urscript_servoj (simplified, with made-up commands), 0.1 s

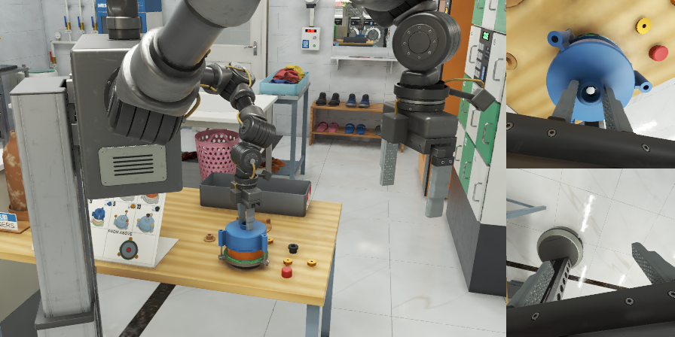R joints -18 131 19 112 -69 33 132, 416 -478 505, 0 0 -100, 0 -100 0, 110. L joints 77 35 -117 120 -64 -26 7, 364 243 128, 0 0 -100, 27 -96 0, 35. Torso joints 892. Base. Camera 30 -1045 765, 25 91 -33, 96 -26 1
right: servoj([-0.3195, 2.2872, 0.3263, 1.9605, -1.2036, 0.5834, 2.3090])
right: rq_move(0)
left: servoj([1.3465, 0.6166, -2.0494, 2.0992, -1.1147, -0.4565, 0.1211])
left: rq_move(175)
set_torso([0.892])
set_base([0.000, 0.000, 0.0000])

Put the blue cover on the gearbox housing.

right: servoj([-0.3180, 2.2863, 0.3260, 1.9622, -1.2040, 0.5828, 2.3096])
left: servoj([1.3368, 0.6181, -2.0503, 2.0876, -1.1069, -0.4629, 0.1076])
left: rq_move(255)
